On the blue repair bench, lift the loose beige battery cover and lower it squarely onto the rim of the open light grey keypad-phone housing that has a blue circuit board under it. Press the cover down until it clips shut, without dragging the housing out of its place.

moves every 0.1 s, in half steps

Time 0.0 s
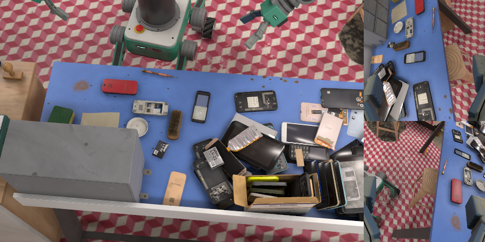C565 R412795490584553492498489401116e346703548 L542798461427563473500539592116e556689508

R500498502 L500496502
B500500494
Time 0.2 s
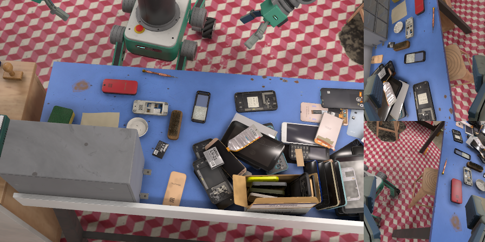C565 R412795490584553492498489401116e346703548 L542798461427563473500539592116e556689508

B500500479
B500500462
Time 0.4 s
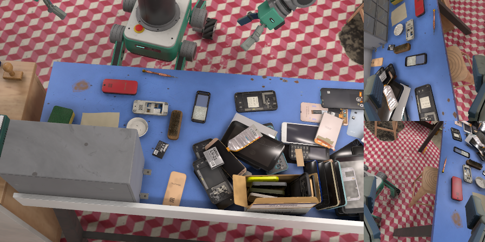C565 R409795492584553489494489401116e346703551 L538798458426563476503539592116e555689506

B500500451
B500500452
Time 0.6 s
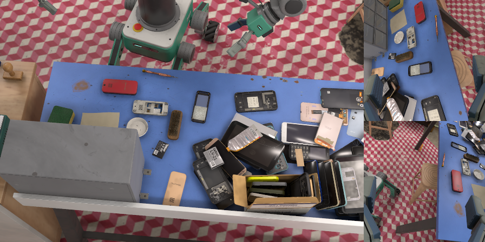C565 R402795497583553483487489401116e344703559 L529798454424563482510539592116e549689500

B500500465
B500500483
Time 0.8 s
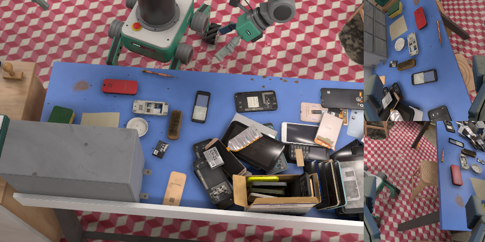C565 R398795500582553479483489402116e342703567 L522798451424563485514539591116e544689496

R502496502
L502498502
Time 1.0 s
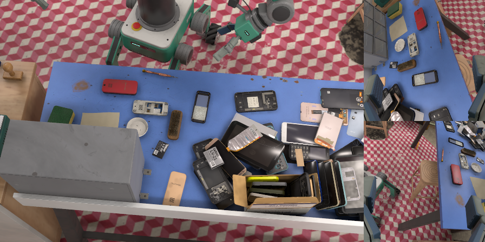C565 R398795500582553479483489402116e342703568 L522798451424563485514539591116e543689495

hold
hold
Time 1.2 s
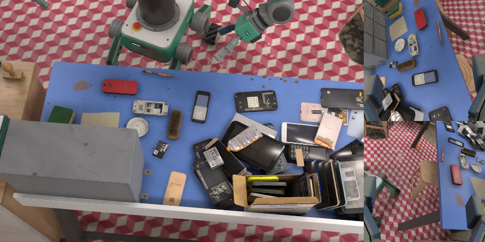C565 R398795500582553479483489402116e342703568 L522798451424563485514539591116e543689495

hold
L492500483502494500494
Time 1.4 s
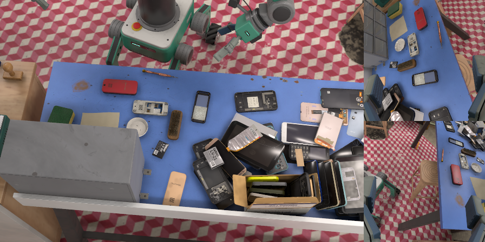C565 R398795500582553479483489402116e343703567 L522798451424563485514539591116e543689495

L484506459504486502487
L476512434506476501500
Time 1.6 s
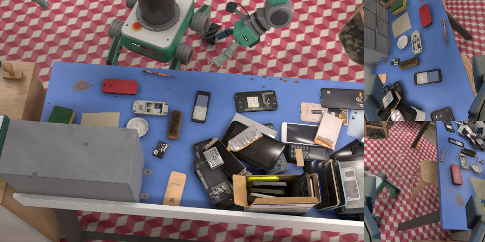C565 R398795500582553479483489402116e342703567 L520799446424563482508537593114e543690494

L471514420508468503481e475526468
L468514417508464503500e469526467
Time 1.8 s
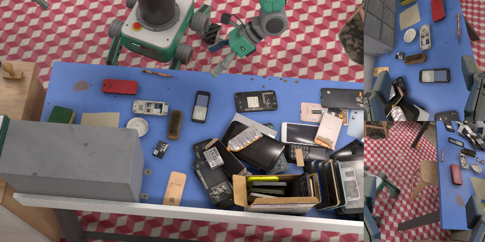C565 R398795500582553479483489402116e343703567 L517801437426563475496533594097e541693490

L470514418510464503494
L473512422510464503500
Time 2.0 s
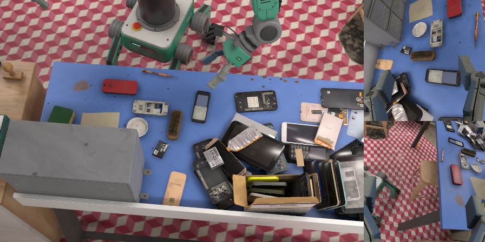C565 R398795500582553480483489402116e343703567 L515803428429563469484529594091e538695487

L473512426508462503494
L474512430508462503500e466522477
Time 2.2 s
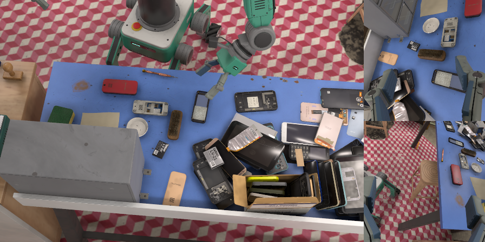C565 R398795500582553480483489402116e342703567 L512805420433564462472526592085e536697485

L476514432508464501493e462524477
L476514432510464501500e462526477
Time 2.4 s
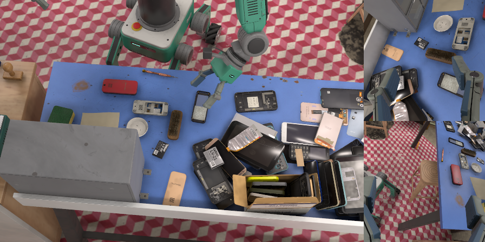C565 R398795500582553480483489402116e342703567 L509807413438565456460522589078e532700483

L476514432510462503494e464526479
L476512434508462503500e462528479
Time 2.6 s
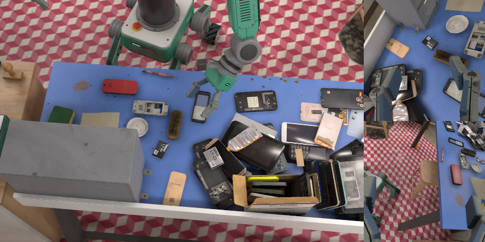C565 R398795500582553480483489402116e342703567 L507809406443566451449518584072e529702481

L478514434508464503494e462530479
L478514434508464503500
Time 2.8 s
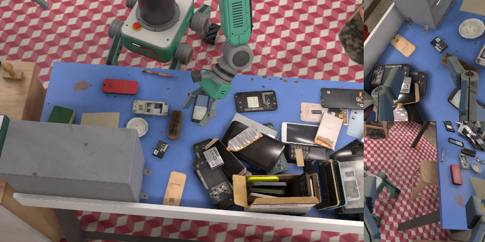C565 R398795500582553480483489402116e342703568 L505810399448567446438515577066e525705479

L478516434510462503493
L476518434510462501500
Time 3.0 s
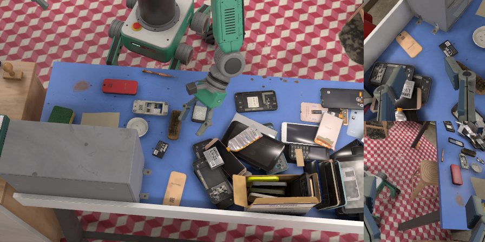C565 R398795500582553479483489402116e342703568 L502813392455569443428511569059e522708477

L476518432508464501500
L475518430508464503500e468550475
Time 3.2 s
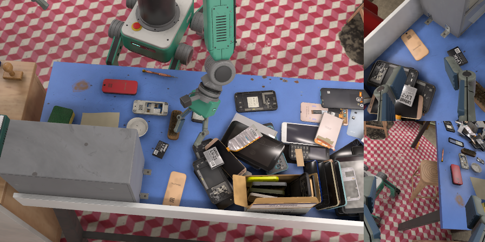C565 R398795500582553479483489402116e342703568 L500815384462570440420508560059e519712475

L475522430510464503500
L476522432510466501500
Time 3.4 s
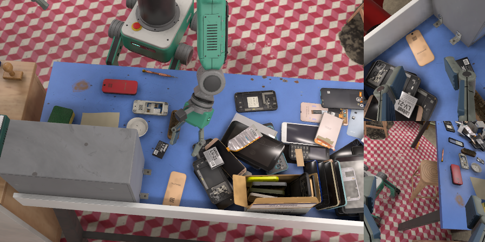C565 R398795500582553479483489402116e342703568 L497818377468573439414505550059e517717472

L480522434506468501500
L480524432506468501500e416588486
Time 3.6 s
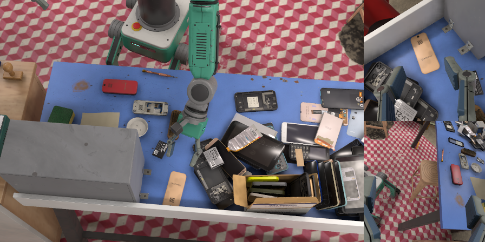C565 R398795500582553479483489402116e342703568 L495820370475574438408503540059e513723470

L478528432506468503500e393614492
L473524442506474501500
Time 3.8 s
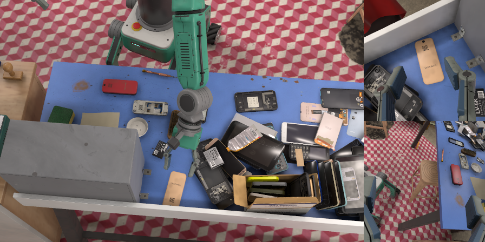C565 R398795500582553479483489402116e342703568 L493824363481576438405500530059e503733469

L478518460504482502500
L488508477500490500500
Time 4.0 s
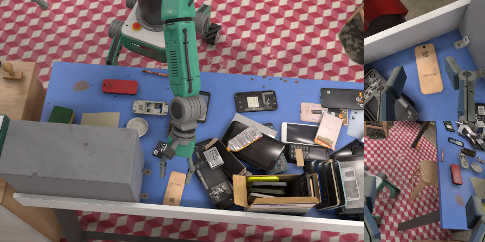C565 R398795500582553480483489402116e342703568 L491826359484577438403500525059e497743468

L497502492
hold
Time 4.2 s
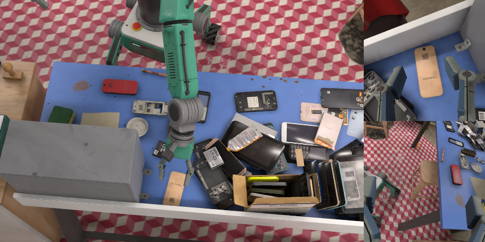C565 R398795500582553480483489402116e342703568 L490826358485577438403500524059e496746468

hold
L502496504500500500500
hold
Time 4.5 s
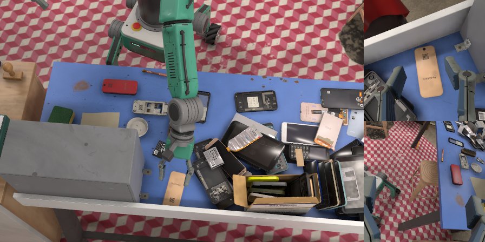C565 R398795500582553479483489402116e342703568 L491826358485577438403500524059e496746468

L502506504
L505520506
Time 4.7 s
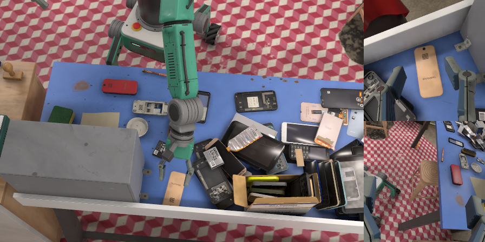C565 R398795500582553479483489402116e342703568 L491827358485577438403500524059e496746468

L505538508
L505550508
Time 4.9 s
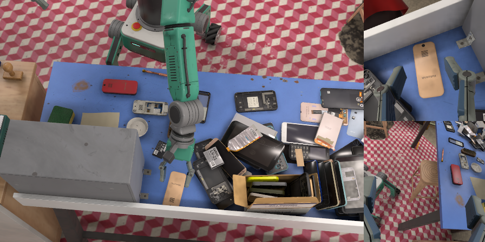C565 R398795500582553479483489402116e342703568 L491832359485577438403500524059e497748467

L505554506
L502546504
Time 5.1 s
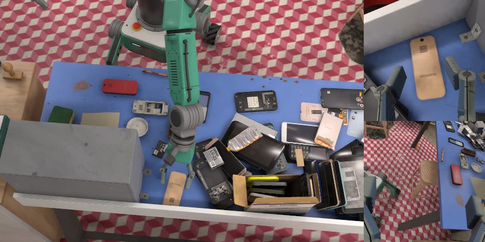C565 R398795500582553479483489402116e342703568 L491838359485577438403500524059e498752466

L500534504
L502520504
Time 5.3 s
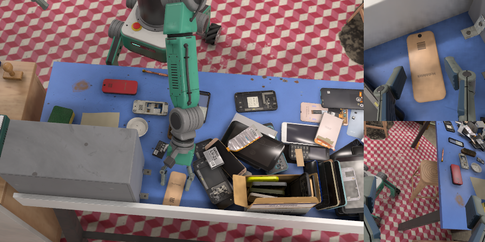C565 R398795500582553479483489402116e342703568 L491841359485577438403500524059e499755466

L502508504
hold
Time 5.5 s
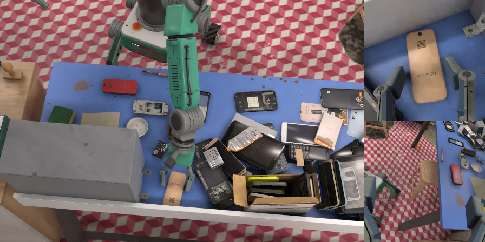C565 R398795500582553480483489402116e342703568 L491843359485577438403500524059e499756466

hold
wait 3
L503494506
